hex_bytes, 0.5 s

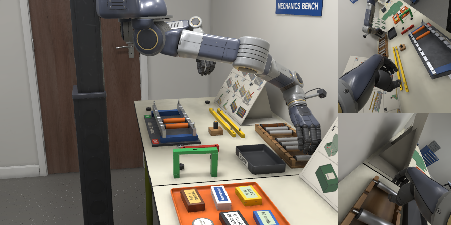R 442 455 1134, 1 99 -16, 12 -16 -98, 37, tips 15 21 125, 21 73 126, 4 73 125, -13 73 122, -28 75 110. L 147 308 1739, 0 100 0, -31 0 95, 26, tips 15 -26 125, 21 -67 126, 4 -67 125, -13 -68 122, -27 -69 109. Base. Camera 511, 0 28 96, 100 2 0

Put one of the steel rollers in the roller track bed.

8107F880680D7F281C9CB800800800800800800800800800800800800800800800800800800800800800BB5800800800800800800800800800800800800800800800800800800
